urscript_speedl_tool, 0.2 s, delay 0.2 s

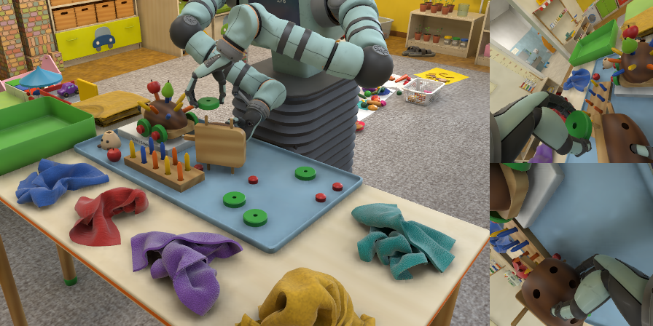R -49 528 1119, -53 -21 -82, -10 98 -18, 34, tips 13 7 104, 13 68 105, 5 38 53. L -90 413 1071, 1 100 -1, 97 -1 25, 46, tips 13 -9 105, 20 -68 105, 5 -68 105. Base. Camera 609, 0 47 88, 100 1 0

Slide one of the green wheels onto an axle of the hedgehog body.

speedl(in_tool([0.000, 0.000, 0.000, 0.00, 0.00, 0.00]), a=5) # right
rq_move(195) # right
set_thumb([0.000, 0.000, 0.000]) # right
set_index([0.000, 0.000, 0.000]) # right
set_middle([0.000, 0.000, 0.000]) # right
speedl(in_tool([0.002, -0.003, 0.032, 0.00, 0.00, 0.00]), a=5) # left
rq_move(155) # left
set_thumb([0.000, 0.000, 0.000]) # left
set_index([0.000, 0.000, 0.000]) # left
set_middle([0.000, 0.000, 0.000]) # left
set_base([0.000, 0.000, 0.00])
